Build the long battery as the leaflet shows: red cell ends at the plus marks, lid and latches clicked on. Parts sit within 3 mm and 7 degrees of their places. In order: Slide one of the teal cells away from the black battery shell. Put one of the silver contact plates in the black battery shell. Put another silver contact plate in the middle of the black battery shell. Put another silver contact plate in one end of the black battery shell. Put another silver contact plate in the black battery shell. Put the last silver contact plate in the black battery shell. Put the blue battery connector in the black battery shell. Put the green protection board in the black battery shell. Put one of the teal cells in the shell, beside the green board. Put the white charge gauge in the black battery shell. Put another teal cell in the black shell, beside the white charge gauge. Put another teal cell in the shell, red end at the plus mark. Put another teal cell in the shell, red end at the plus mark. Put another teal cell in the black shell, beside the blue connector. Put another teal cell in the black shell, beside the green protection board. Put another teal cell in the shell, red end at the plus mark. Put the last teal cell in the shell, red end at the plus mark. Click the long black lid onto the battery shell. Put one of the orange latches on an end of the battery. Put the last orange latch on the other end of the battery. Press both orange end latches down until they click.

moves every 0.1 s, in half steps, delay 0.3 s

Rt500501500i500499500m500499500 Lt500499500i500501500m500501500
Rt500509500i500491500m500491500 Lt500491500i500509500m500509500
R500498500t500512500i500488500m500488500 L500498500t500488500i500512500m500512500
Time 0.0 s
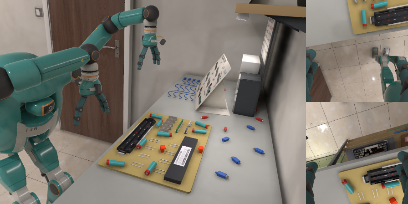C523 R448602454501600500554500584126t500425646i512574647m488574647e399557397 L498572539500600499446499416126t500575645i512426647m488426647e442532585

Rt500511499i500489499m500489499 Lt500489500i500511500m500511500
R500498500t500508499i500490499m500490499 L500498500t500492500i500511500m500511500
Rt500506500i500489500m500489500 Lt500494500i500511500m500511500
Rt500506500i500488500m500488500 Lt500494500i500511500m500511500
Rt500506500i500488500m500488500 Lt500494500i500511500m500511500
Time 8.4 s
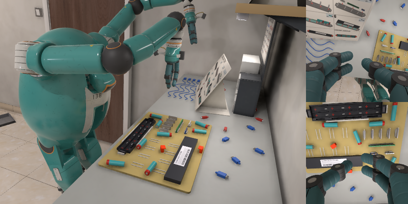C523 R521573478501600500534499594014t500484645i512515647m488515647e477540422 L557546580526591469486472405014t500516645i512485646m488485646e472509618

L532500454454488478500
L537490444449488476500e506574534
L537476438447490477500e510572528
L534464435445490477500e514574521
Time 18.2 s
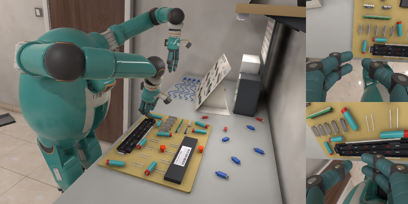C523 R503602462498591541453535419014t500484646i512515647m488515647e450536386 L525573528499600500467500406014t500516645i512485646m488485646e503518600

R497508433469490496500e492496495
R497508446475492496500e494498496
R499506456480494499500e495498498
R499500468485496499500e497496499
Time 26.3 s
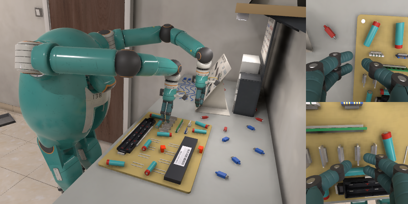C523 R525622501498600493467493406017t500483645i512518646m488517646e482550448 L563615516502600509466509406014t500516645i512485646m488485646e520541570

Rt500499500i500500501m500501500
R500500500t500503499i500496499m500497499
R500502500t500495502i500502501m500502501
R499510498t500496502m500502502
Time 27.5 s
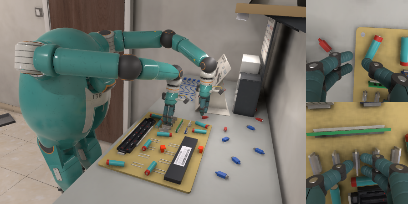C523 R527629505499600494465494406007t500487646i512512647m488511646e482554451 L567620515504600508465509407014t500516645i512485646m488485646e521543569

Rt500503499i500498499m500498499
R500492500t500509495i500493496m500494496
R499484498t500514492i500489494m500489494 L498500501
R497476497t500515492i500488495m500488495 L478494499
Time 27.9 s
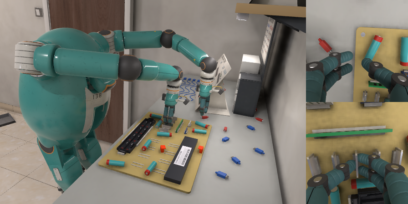C523 R527630505499600494465494406000t500491646i512508647m488508647e482554451 L567620515504600508465509407014t500516645i512485646m488485646e521543569

R493472492m500488495 L456488497
R481474481 L430492495
R466478465 L413500495
R444484444i500489495 L406510493
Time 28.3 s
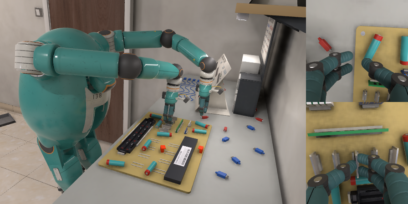C523 R526626504499600494465494406000t500492645i512507646m488507646e482551449 L564619515504600508465509407014t500516645i512485646m488485646e520542571

R429486426 L408514493e495488515
R420492420 L413520493
R420498418 L420524495
R420504418 L440526498
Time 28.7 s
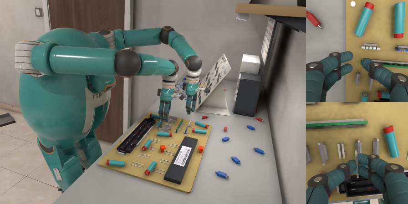C523 R517622495499600494465494406000t500492645i512507646m488507646e480546432 L545620514505600508465510407014t500516645i512485646m488485646e519539577

R420506420499498503500e461482414 L461522497501498502500
R424510425e460486425 L480514499
R433514433499500503500e459494432
R448516449e467502450
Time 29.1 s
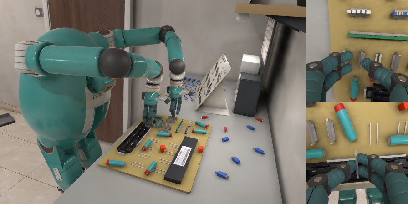C523 R500621477500600494466494406000t500492645i512507646m488507646e472542412 L531625513505600508466510407014t500516645i512485646m488485646e519540577

R466516465e478504468
R483512483 L500502500
hold
hold
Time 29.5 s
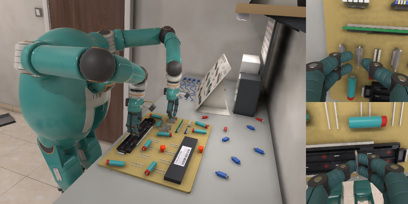C523 R487624464499600493466494406000t500492645i512507646m488507646e465541400 L529626513504600509466510406014t500516645i512485646m488485646e519540577

hold
R500506500 L499510498501502502500
R502510499 L501518496
R502510499 L501522497
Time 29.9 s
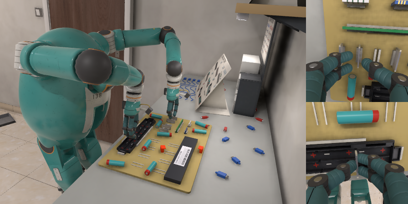C523 R486625463499600493466493406000t500492645i512507646m488507646e465542400 L529626513504600509466510406014t500516645i512485646m488485646e519540577

R502508499 L500520500t500496500i500504500m500504500
R500508500 L499516503t500495500i500505500m500505500
R498508501 L500510500t500495500
R500508500 Lt500495500i500505500m500505500
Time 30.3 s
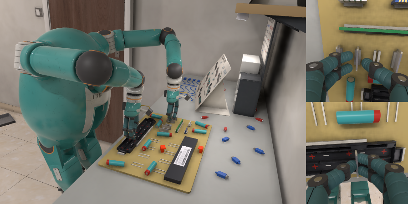C523 R486627463499600493466493406000t500492645i512507646m488507646e465543400 L529630512503600509465510407013t500516645i512485646m488485646e519543576

R500506500 Lt500495500i500505500m500505500
R500504500 L500500500t500495500i500505500m500505500
Lt500497499i500502499m500502499
Lt500492496i500506497m500506497
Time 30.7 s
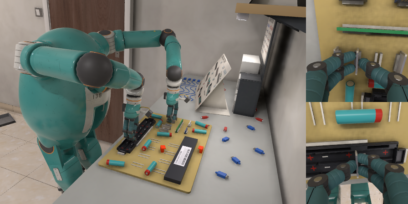C523 R486629463499600493466493406000t500492645i512507646m488507646e465544400 L529631512504600509465510407002t500510646i512491647m488491647e519543576

Lt500486492i500510494m500510494
Rt500510495i500491496m500491496 Lt500485491i500512494m500512494
R501500502t500504499i500497499m500497499 Lt500485492
Rt500499500i500501500m500501500 Li500512495m500512495
Rt500498500i500502500m500502500
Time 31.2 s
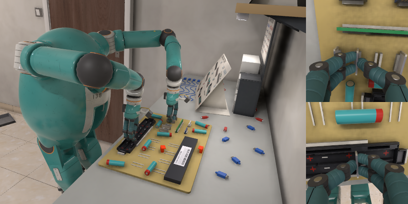C523 R486629463499600493466493406000t500492645i512507646m488507646e465544400 L529631512503600509465510407000t500507645i512493646m488493646e519543576

Rt500498500
hold
hold
Rt500498500 L500492500
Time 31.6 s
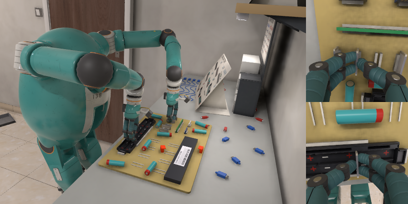C523 R486629463499600493466493406001t500491645i512509647m488509647e466544400 L529631512503600509465510407000t500507645i512493646m488493646e519543576

R500500500t500495500i500504500m500503500 L500484500
R500494500t500493501m500504500 L497476497
R500486500t500493501 L492474495
R503478497t500498500i500502500 L478474480
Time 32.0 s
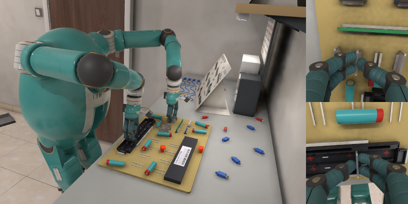C523 R486629463499600493466493406004t500489645i512510647m488510646e466544400 L529630512504600509465510407000t500507645i512493646m488493646e519542576

R505474492 L459476464
R515474482t500501500m500501500 L434482441e508486444
R525474470 L415488424
R541478449 L406496417
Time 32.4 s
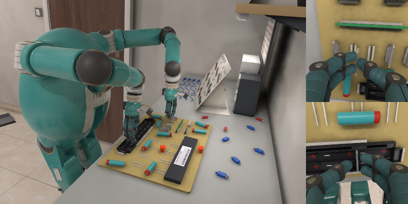C523 R487625462499600493466493406012t500484645i512514647m488513646e465541399 L524624508504600509465509407000t500507645i512493646m488493646e520540573

R553482434 L406502417
R554492432 L411510424
R550498437 L420514431
R538504452500500500500 L441516447498498501500
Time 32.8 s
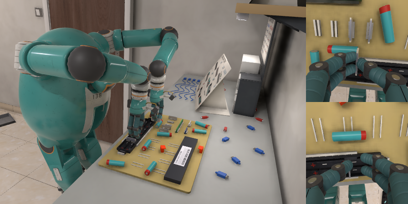C523 R495620452499600493466493406012t500484645i512514647m488514646e460539394 L505623491504600509465510407000t500507645i512493646m488493646e521540554

R525508468 L462516465
R512508485e500498500 L481512483
hold
hold
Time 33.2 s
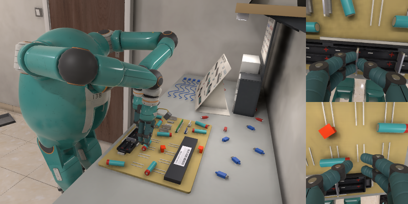C523 R504620442498600493466493406012t500485645i512514647m488514646e457540391 L492626479504600509466509406000t500507645i512493646m488493646e519543539

L500500500
R500500500
L500504500501502502500
L502506499503502501500
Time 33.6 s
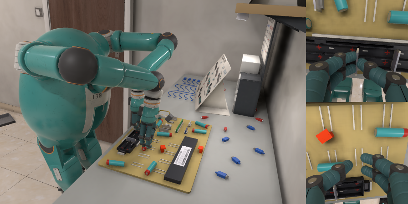C523 R504620441499600493466493406012t500485645i512514647m488514646e458539391 L491627478504600508466509406000t500507645i512493646m488493646e519544538

L502508499
L500508500
L501508502
L501508502
L500510500e499500496
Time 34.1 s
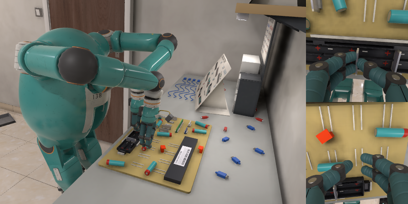C523 R504620441499600493466493406012t500485645i512514647m488514646e458539391 L491628478504599509465510407000t500507645i512493646m488493646e518545537

L500510500
hold
L500502500
hold
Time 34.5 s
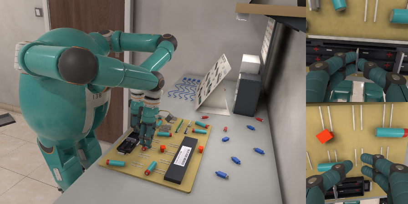C523 R504620441499600493466493406012t500485645i512514647m488514646e457539391 L491630479504599509465510407000t500507645i512493646m488493646e518545537

hold
Lt500493497i500506498m500506498
L499502498t500501500i500501500m500501500
Lt500502500i500499500m500499500
Lt500502500i500498500m500498500
hold
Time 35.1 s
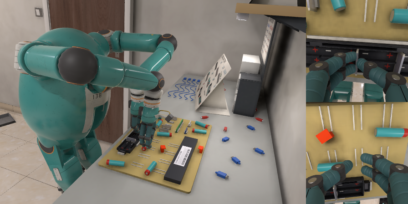C523 R504621441499600493466493406012t500485645i512514647m488514646e458539391 L491630478504600509465510407000t500507645i512492646m488492646e518545537

hold
Li500500499m500500499
Lt500502501
L500496500t500506501i500497500m500497500
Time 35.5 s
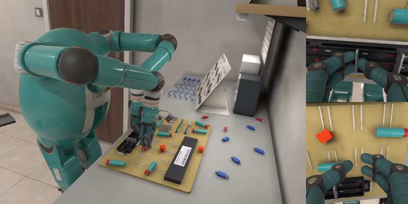C523 R504621441499600493466493406012t500485645i512514647m488514646e458539391 L491630478504600509465510407001t500508644i512490647m488490647e518545537

L500488500t500507501i500497500m500497500
L501476502
L503466503t500502500
L514466514t500501500i500498500m500498500
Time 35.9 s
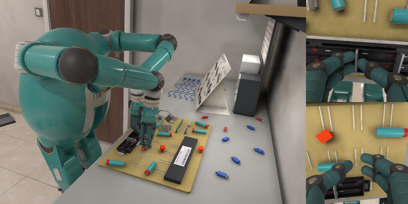C523 R504621441499600493466493406012t500485645i512514647m488514646e458539391 L491630478504600509465510407006t500511645i512488646m488489646e518545537

L528470530t500501500
R505496515 L547476553
R515488541 L567478574
R528486571 L581484588
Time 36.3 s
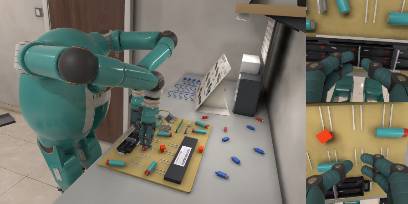C523 R504620441499600493466493406012t500485645i512514647m488514646e457539391 L493623480504600509465510407012t500515645i512486646m488486646e519540542

R537492597 L584488593500500500500e498482611
R541500613 L584492593e489484606
R541506615 L584494591e483490600
R542512610 L581500590e481496588
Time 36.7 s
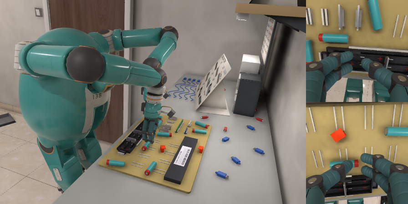C523 R508618452499600493466493406012t500485645i512514647m488514646e466540401 L508619497503600509465510407013t500516645i512485646m488485646e520537564

R538520605 L575506584499500498500
R531524587 L563510569
R522520562 L545510550
R512516534 L527510527
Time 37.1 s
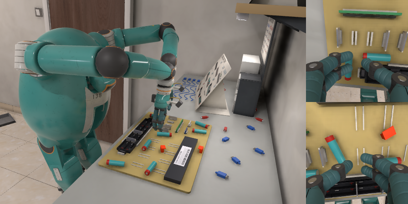C523 R517620476498600493466493406012t500485645i512514647m488514646e478544423 L525618516503600509465509407013t500516645i512485646m488485646e516536584

R505508513 L510506509
hold
hold
L500500500
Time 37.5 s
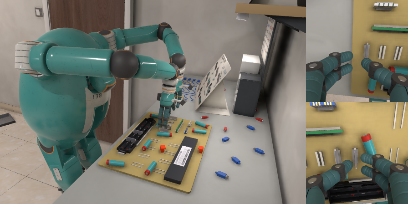C523 R521624488498600493466493406012t500485645i512514647m488514646e480547433 L534620526503600508465509407013t500516645i512485646m488485646e514537589

R499506498 L498506494
R499516496499500498500 L494516483
R499522496 L492524477
R499524498 L492526477
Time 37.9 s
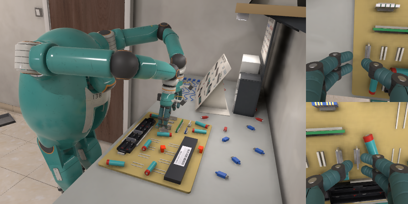C523 R521625488498600493466493406012t500485645i512514647m488514646e480548432 L534621525504600508465509407013t500516645i512485646m488485646e515537589

R500520500t500505500i500495500m500495500 L495518485
R501512502 L498508494
R501506502t500505500i500495500m500495500
Rt500505500i500494500m500495500
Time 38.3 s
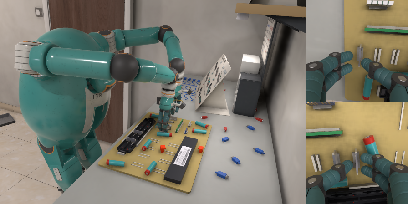C523 R521629488499600493466493406010t500486645i512513647m488513647e480550432 L532626521504600509465509407013t500516645i512485646m488485646e517540585

Rt500505500i500495500m500495500
Rt500501500i500499500m500499500
R500496500t500506497i500495497m500496498
R500490500t500512493i500490494m500491495
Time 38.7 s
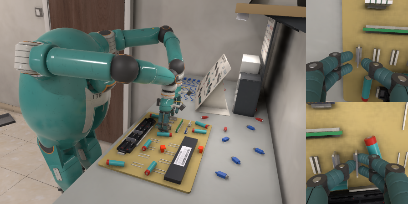C523 R521630488499600493466493406000t500491646i512508647m488508647e480551433 L532626521504600509465509407013t500516645i512485646m488485646e517540585

R497480499t500515492i500488494m500488494
R496474495
R486472486t500514493i500488495
R473476473
